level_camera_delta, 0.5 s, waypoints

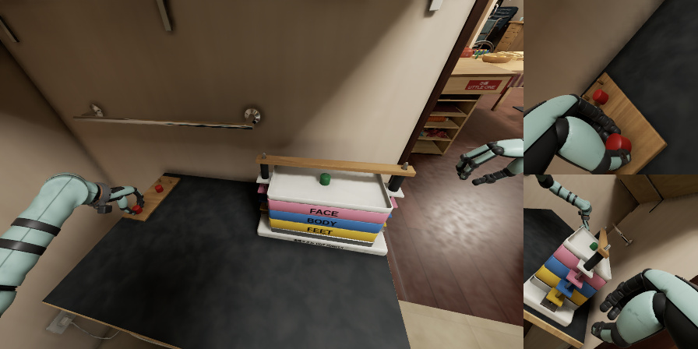R 419 289 302, -32 94 13, -84 -35 42, 14, tips 13 26 105, 18 53 105, 3 53 105. L -442 460 411, 0 100 0, -23 0 -97, 18, tips 13 -24 104, 17 -54 105, 3 -54 106. Base. Head 14 24. Camera 487, -4 64 77, 100 7 0

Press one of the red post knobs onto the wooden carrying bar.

R500500500500500500501t500500500i500500500m500501499 L524448487499507501485t500492498i500505499m500505498 E499501
